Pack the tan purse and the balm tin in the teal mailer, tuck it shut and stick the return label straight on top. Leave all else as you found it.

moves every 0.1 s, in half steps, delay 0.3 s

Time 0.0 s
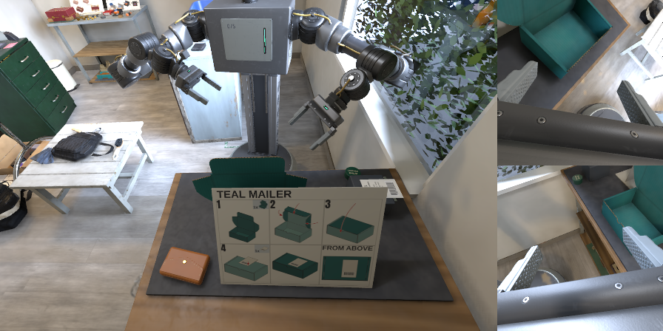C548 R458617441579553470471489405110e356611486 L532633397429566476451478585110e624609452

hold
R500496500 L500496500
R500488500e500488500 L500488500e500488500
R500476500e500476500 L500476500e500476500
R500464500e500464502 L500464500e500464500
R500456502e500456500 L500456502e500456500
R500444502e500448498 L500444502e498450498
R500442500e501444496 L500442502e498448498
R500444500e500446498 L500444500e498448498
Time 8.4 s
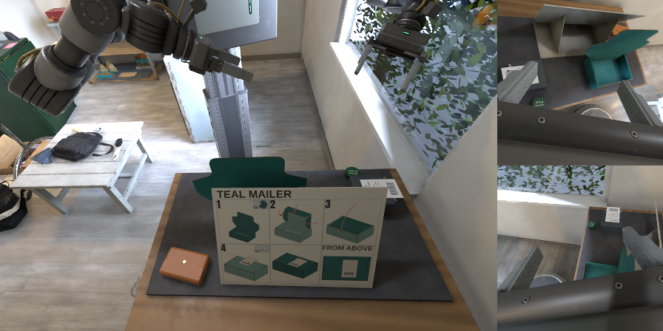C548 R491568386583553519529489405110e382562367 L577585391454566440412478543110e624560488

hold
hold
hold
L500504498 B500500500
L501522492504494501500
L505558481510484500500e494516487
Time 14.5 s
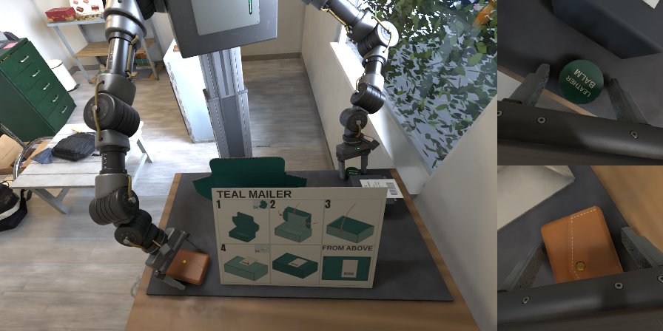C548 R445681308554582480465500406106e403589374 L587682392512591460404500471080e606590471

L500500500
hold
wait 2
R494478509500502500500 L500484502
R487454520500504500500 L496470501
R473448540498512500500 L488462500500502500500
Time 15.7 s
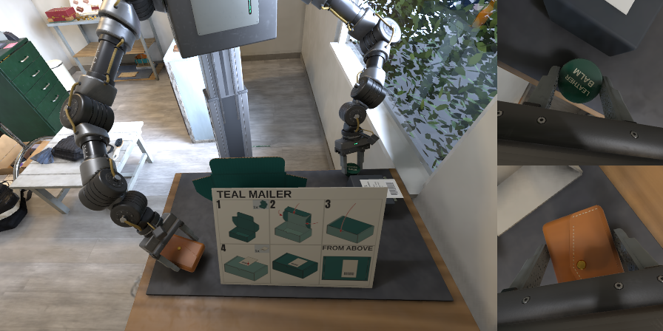C548 R440673317551582475457500410087e379593383 L583675392512591460404500472054e608588471

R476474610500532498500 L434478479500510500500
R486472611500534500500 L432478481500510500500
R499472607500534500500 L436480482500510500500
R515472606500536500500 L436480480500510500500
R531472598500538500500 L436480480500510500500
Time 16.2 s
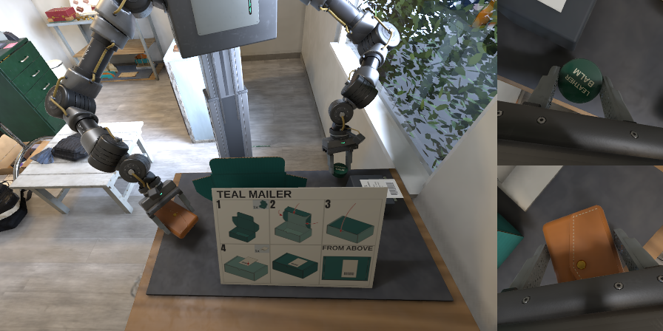C548 R433668339545582464437500422087e354595402 L570670388509591459402500479054e604589464

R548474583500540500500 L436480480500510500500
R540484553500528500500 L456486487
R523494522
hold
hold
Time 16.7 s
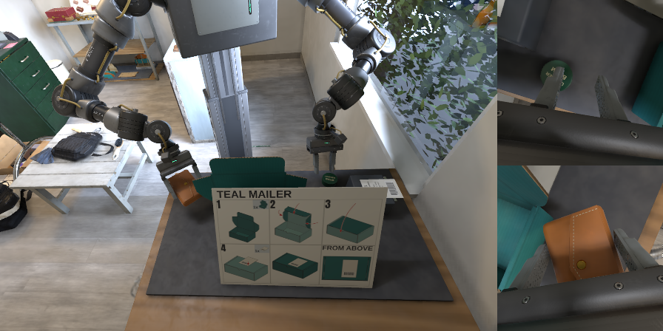C548 R438660365530582451414500449087e350599413 L553665383505591458401500488044e598590455

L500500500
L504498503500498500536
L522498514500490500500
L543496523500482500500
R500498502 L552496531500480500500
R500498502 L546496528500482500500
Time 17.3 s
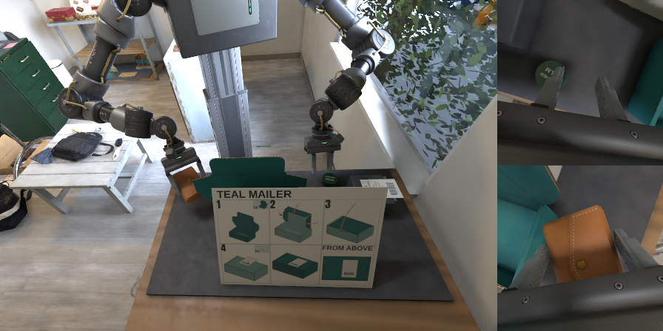C548 R440660366528582450413500450087e352602414 L552664383505591458401500488044e596590453

L528498517500488500500
L511500506
hold
hold
L500504500
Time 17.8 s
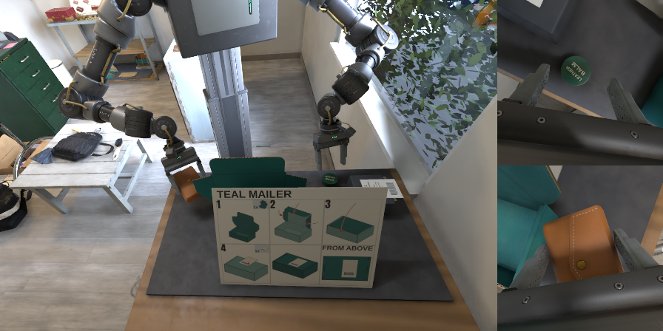C548 R440659366528582450413500450087e352602414 L562663388511591459403500474080e601589459

L503528496
L505554493
L506564491
L504560490
L504556490
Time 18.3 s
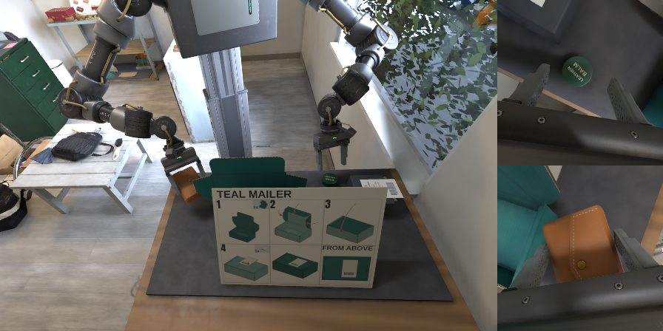C548 R440660366528582450413500450087e352602414 L562665388511591459403500474080e601590459

L501550492
L501532496
hold
hold
L500500502500500500464
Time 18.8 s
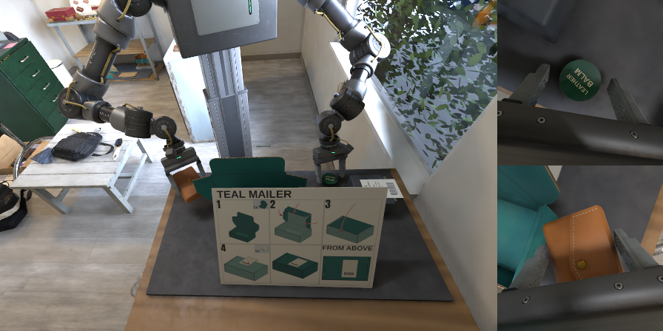C548 R440660366528582450413500450087e352602414 L563680386511591460403500474080e597596460

hold
hold
hold
hold
hold
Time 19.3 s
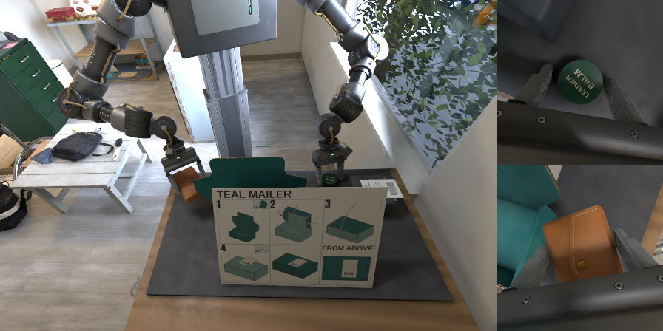C548 R440660366528582450413500450087e352602414 L563682386511591459403500474073e596596460

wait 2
R524492516500510500500 L498474502
R548486532500522500500 L488450502500502500500
R575486540500530500500 L461438490500508500500
R587492536500534500500 L430444479500516500500
R596498523500536500500e638580514 L407448471500522500500
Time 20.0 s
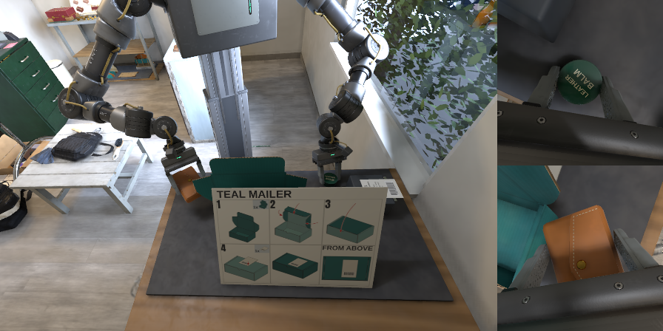C548 R441659367527582449412500452087e353603414 L563681386511591459403500474054e597596460

R598500508500536500500e639556494 L402448468500522500500
R599500491500536500500 L402450468500522500500
R598502485502536500500 L406452469500522500500
R586498479500532500500 L415456474500520500500
R570496479500524500500 L429462478500516500500
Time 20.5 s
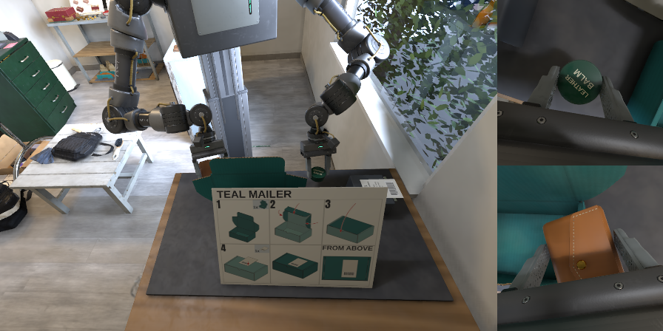C548 R461657374513582444402500478087e381621415 L547667381506590458401500487054e592593451

R541496486500514500500 L456476487500510500500
hold
R500498500
hold
hold
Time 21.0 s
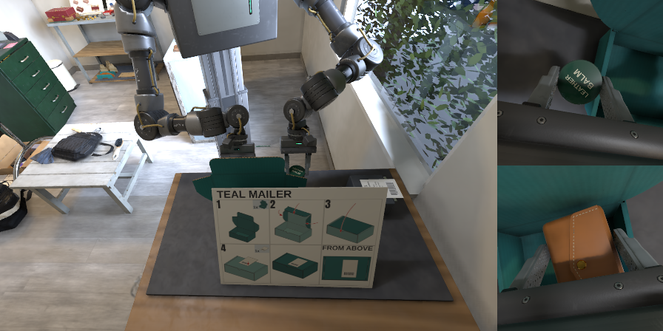C548 R481657369498582443400499502087e408623410 L528657375499590457400500502054e581591438

R497514491500514500500
R495534483498524500500
R497564483500520500500
R497584491500510500500
R499580496
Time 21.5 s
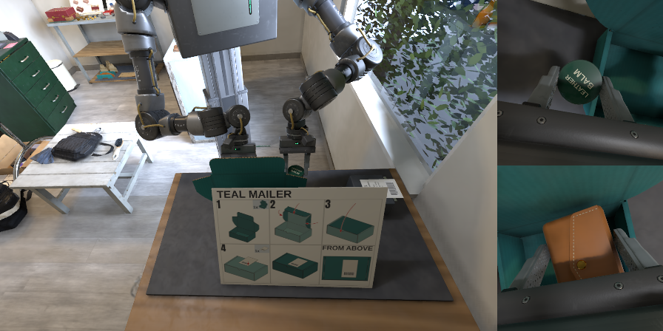C548 R481657369498582443400500503087e408623409 L528657375499590457400500502054e581591438

R496560497
R498544498
R498536498500500498510
R500520498500500498509
R500508498
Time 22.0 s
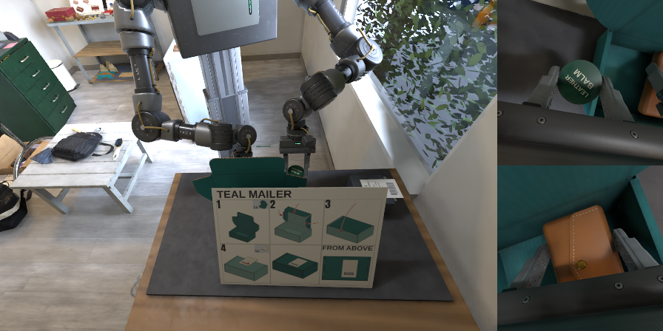C548 R480675366491581443401500515087e410618401 L528657375499590457400500502054e581591438

hold
hold
hold
R501468508
R502434514502498502500
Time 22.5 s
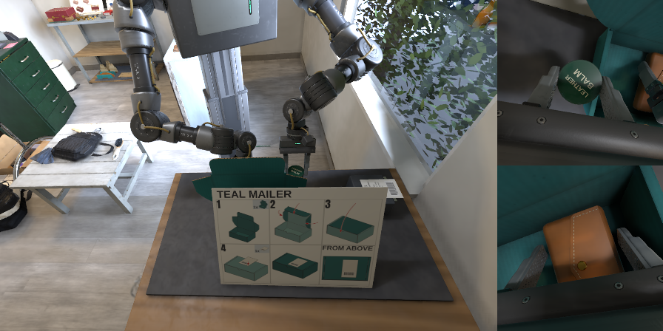C548 R480680365492582443401501515096e411616398 L528657375499590457400500502054e581591438

R499410518500492500500
R491408521500488500500 L494498501
R474426522498478502500 L471500493
R461450526496468501460 L442504485
R447466530496462499460 L414506478
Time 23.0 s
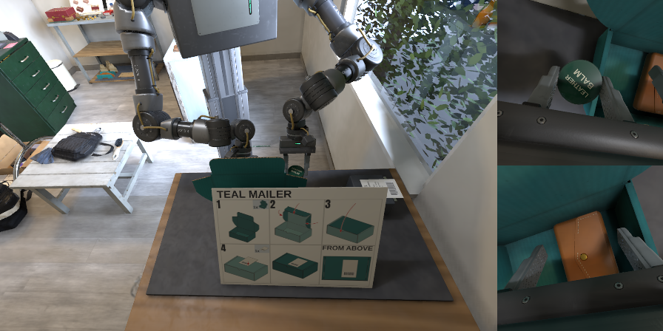C548 R480667368494582443401501512096e409620404 L528657375499590457400500502054e581591438

R436470532496460499460 L403506476
R432472536496462499460 L408504479
R431472538496462499463e389478525 L426502482500500500500
R435474536498462500500e389470525 L459500489
R440476533498462500500e393462521
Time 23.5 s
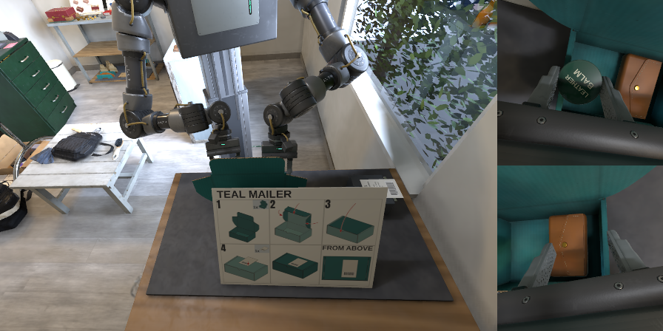C548 R468656375510581442401500483064e393623413 L511658371499591458400500502054e569592431

R449478528498464500500e405458513 L500500500
R462480522498470500500e424460506
R478486513498480500500e453472503
R491494505
hold
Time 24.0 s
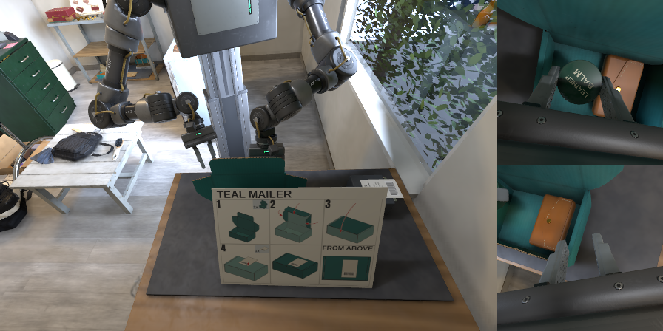C548 R454650383528579446411500453034e367615419 L503658369499591458400500502054e560592427

hold
hold
L501522484
L501546468502502500500
L500572472
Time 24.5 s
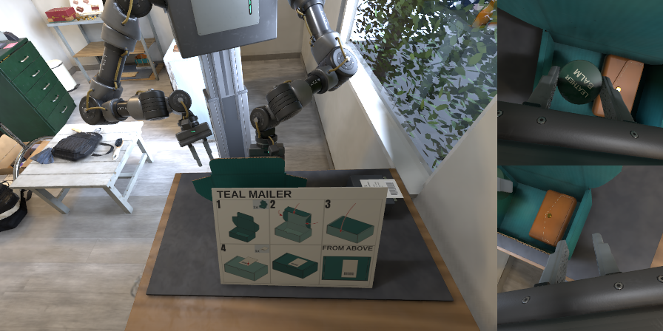C548 R452648384532579447414500448034e361612419 L503658369499591458400500502054e560593427

L500582488
L500572500
L500552502
L500538502498500500500
L500534502498500500512
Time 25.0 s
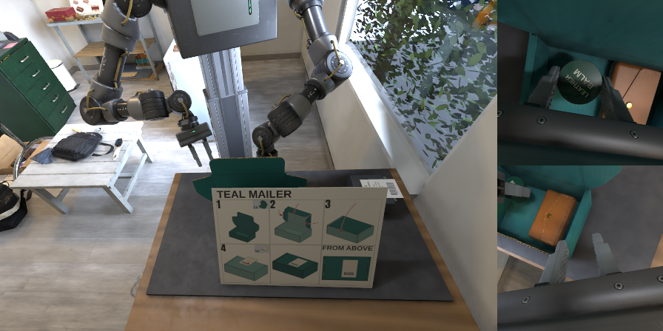C548 R452649384532579447414500448034e361612419 L504673364499591459400500503054e557595428

L500522500
hold
hold
hold
hold
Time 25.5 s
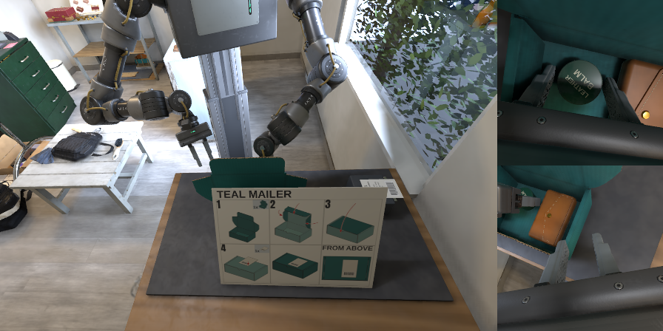C548 R452649384532579447414500448034e361612419 L504681364499591458400500503066e555598430

L499468504
L500436510
L505408517
L512406526498502500500
L528414541494510501500
L546430554491516503500
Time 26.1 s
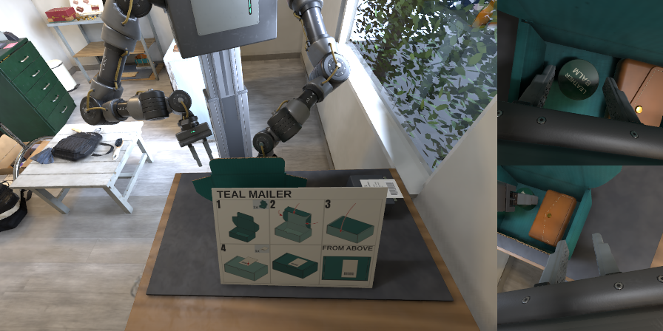C548 R452649384532579447414500448034e361612419 L503675365499591458400500503066e557597429

L561440562488522502500
L563444565485524504500
L562448567483528503500
L564450567483530505500
L566450567483530505500
